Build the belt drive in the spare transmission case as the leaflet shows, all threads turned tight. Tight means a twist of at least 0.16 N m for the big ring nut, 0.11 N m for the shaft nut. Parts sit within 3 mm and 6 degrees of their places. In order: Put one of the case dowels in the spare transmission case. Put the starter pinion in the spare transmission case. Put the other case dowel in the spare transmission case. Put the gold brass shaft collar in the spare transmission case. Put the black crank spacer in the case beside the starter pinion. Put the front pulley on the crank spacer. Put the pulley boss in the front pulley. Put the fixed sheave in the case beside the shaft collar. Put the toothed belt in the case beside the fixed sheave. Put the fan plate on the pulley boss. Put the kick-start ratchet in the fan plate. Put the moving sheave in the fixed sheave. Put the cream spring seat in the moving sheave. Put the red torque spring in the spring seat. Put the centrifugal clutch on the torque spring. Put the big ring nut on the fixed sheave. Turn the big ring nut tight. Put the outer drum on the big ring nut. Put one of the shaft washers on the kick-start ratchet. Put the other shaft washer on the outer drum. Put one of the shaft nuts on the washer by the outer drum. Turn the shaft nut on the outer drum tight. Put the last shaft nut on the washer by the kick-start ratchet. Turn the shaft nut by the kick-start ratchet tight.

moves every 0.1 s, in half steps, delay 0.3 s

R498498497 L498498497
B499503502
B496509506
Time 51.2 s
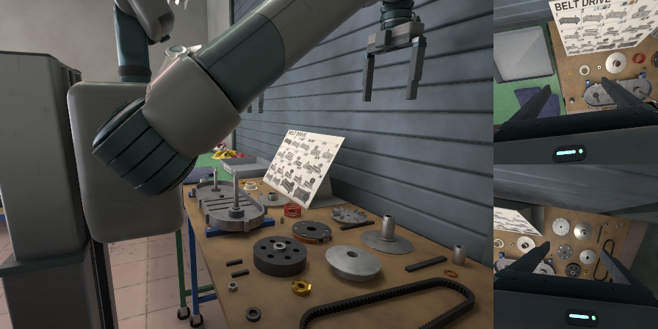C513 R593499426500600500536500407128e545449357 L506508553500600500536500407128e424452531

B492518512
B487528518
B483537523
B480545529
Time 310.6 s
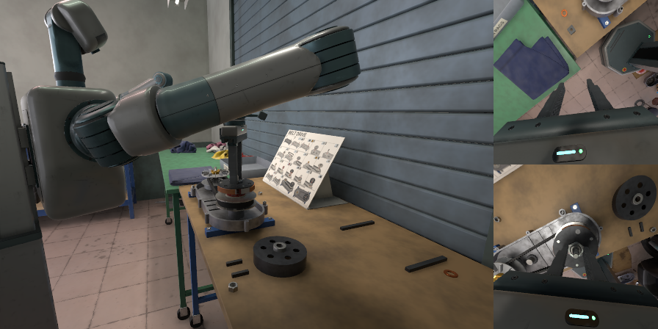C513 R489560442500600500468500405038e535483368 L401538554500600500483500401056e324505561

R500502496500636500500
R500502496500636500500e490472518
R500502496500628500500
R500502496500590500500
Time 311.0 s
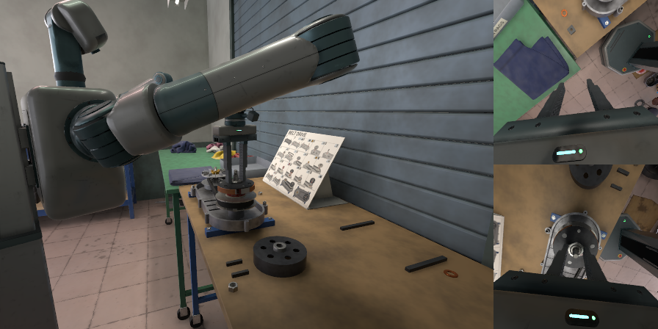C513 R489560442500600500410500456038e533478368 L401538554500600500483500401056e324505561

hold
R500502496500516500500
hold
hold
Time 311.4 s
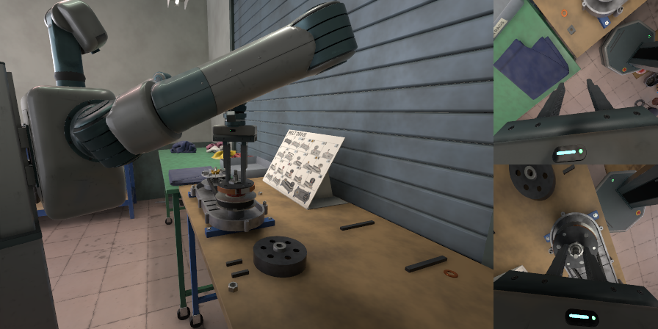C513 R489560442500600500404500528038e532474368 L401538554500600500483500401056e324505561

hold
R500504496500508500500
R500510496500520500500
R500516496500532500500
R500518496500538500500
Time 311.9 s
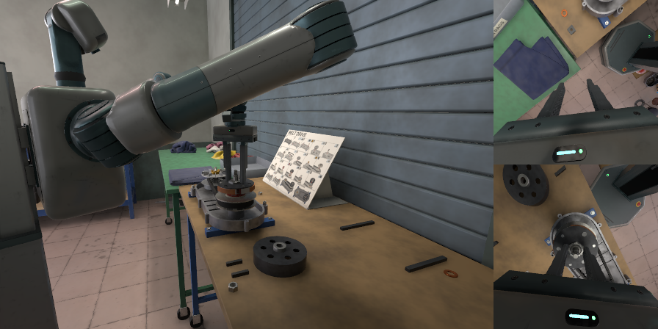C513 R489560442500600500406500534038e531474368 L401538554500600500483500401056e324505561

R500520496500540500500
R500520496498540501500
R500520496498540501500
R500520496498540501500
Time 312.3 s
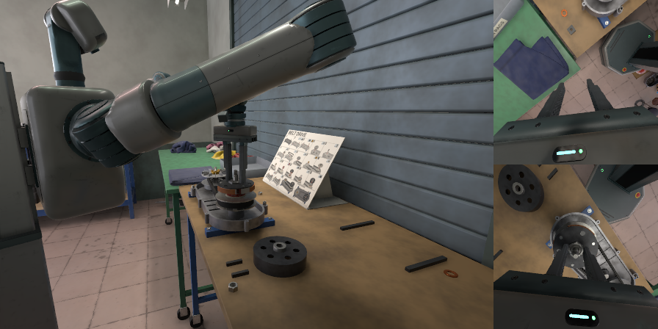C513 R489560442500600501412500548038e531473368 L400538554500600500483500401056e324505561

R500520496501542502500
R500520496501542502500
R500520496501534502500
R500520496498522501500
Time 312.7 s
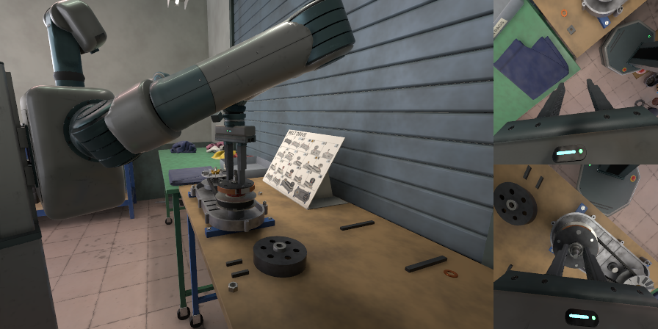C513 R489560442501600500424500565038e531473368 L400538554500600500483500401056e324505561

hold
hold
hold
R501504497500500500500
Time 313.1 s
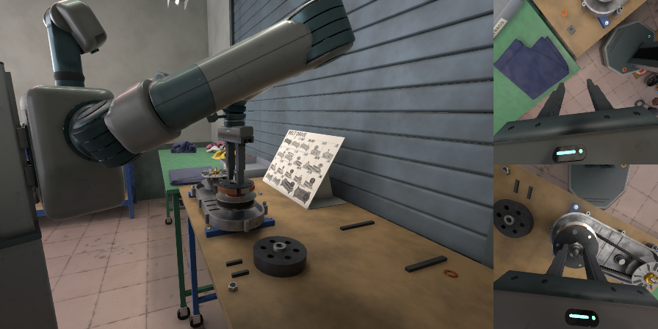C513 R489560442500600501440500580038e531472368 L400538554500600500483500401056e324505561

R500506496501502502514
hold
hold
R501500497500500500500
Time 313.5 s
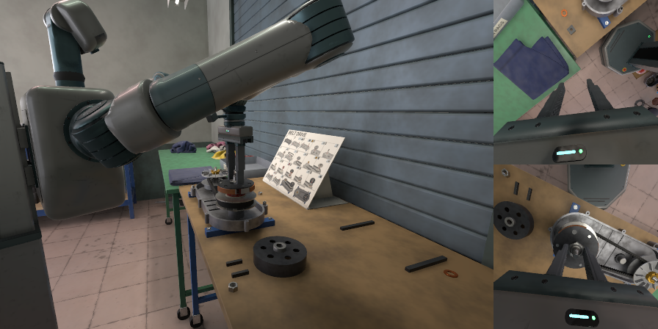C513 R489560442501600500441500581039e531472368 L401538554500600500483500401056e324505561

hold
hold
hold
R500474496
